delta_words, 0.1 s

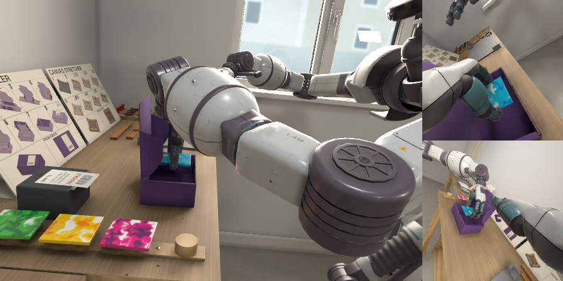R 5 190 1070, -27 91 -31, -59 -41 -69, 35, tips 73 128 92, 38 178 119, 6 190 125. L -71 291 805, 0 100 0, 6 0 -100, 82, tips 21 -7 153, 30 -109 155, 6 -110 154. Base. Camera 1227, 3 28 96, 99 -10 0

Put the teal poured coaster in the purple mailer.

R right 0t500500500i500500500m500500500 L left 2 down 20 away 6 close 14t502468497i499525498m500509499 B500500500
